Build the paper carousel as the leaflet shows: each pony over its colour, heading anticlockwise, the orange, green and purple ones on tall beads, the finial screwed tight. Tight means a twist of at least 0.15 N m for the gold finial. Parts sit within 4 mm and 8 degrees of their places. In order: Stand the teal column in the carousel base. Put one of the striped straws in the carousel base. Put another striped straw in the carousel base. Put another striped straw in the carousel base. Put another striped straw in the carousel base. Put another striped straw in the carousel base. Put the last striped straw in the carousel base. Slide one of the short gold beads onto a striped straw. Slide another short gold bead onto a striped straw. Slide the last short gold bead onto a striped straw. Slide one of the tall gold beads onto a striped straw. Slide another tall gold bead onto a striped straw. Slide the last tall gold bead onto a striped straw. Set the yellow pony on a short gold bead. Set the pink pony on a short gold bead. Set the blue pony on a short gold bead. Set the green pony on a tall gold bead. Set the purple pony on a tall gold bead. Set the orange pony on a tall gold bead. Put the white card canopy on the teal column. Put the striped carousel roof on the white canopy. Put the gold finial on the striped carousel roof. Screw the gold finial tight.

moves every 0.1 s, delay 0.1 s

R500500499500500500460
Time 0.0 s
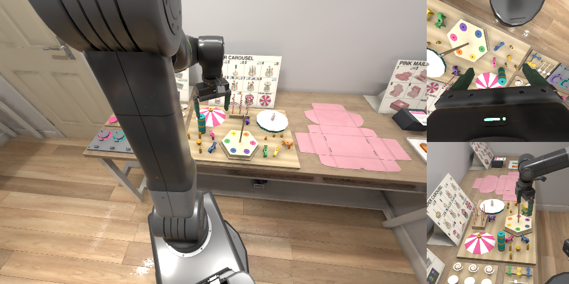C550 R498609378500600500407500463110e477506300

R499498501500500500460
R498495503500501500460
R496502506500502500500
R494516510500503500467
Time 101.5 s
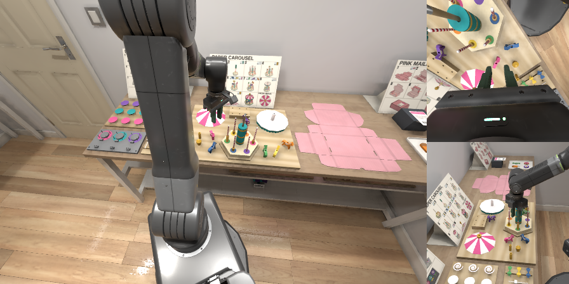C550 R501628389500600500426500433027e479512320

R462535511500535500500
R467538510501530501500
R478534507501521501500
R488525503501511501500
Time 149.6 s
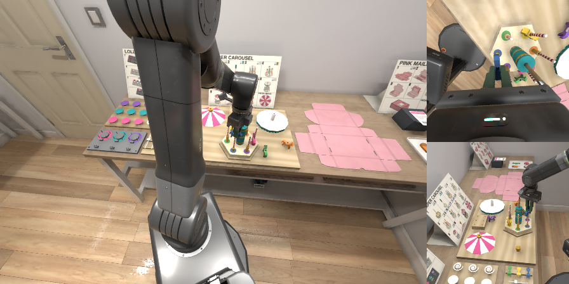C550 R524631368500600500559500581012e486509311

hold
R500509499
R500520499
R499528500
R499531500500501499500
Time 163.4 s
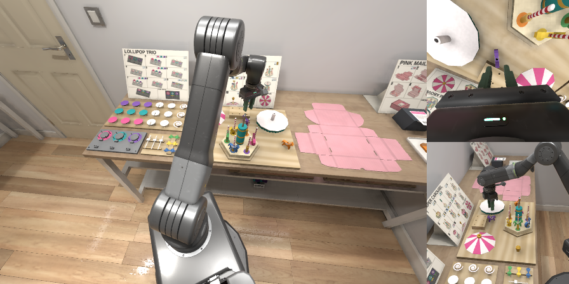C550 R546643424500600500413499451027e503538356

R499514499
hold
hold
hold
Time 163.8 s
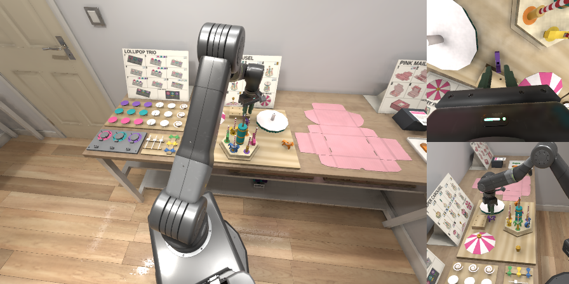C550 R546650424500600500413500451027e504541358

R500506499500501500500
R500513498500502500500
R500517498
R499517499
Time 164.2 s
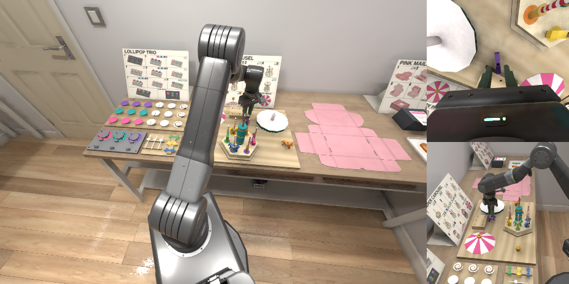C550 R546653424500600500412500453027e504542360

R499514499
R499510499500500500482
R500504499
hold
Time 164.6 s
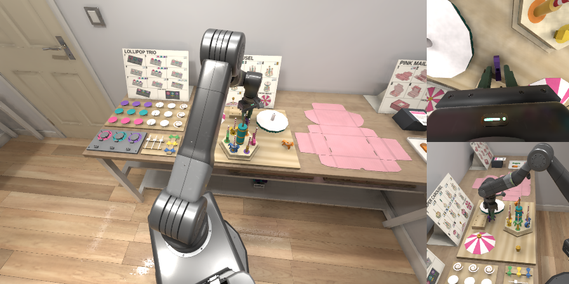C550 R546660424500600500412500453027e505545362

hold
hold
hold
R499497499
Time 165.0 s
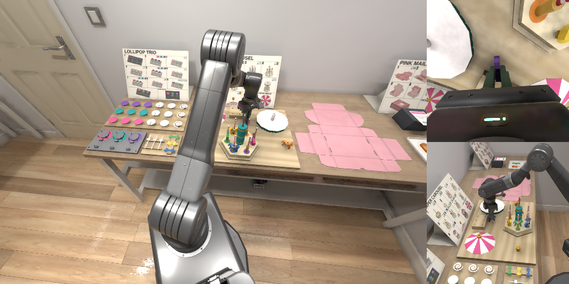C550 R546660424500600500412500453011e505545362

R499487499
R500475499
R500461499
R500451498
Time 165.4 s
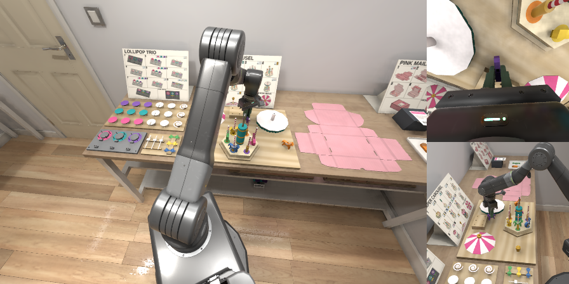C550 R546655424500600500412500453012e504543360

R499445498
R499445498
R499450497500503500500
R499456493500508500500
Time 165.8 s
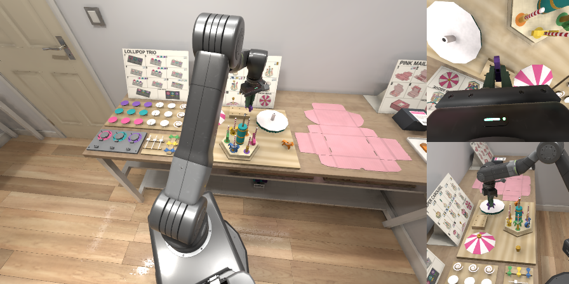C550 R546633424500600500412500453012e502534352

R499467480500516500500
R498477466500524500500
R497487456500530500500
R496493454500535500500
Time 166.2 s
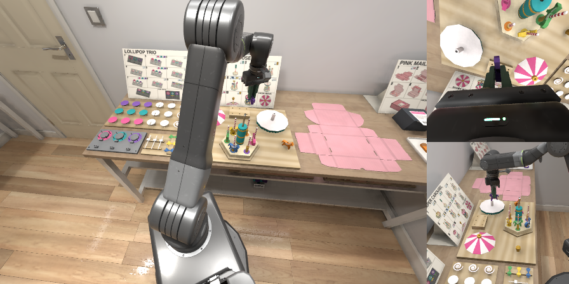C550 R545618416500600500403500474012e499526342

R497496455500537500500
R497497456500537500500
R497499457499537501500
R497500457499537501500
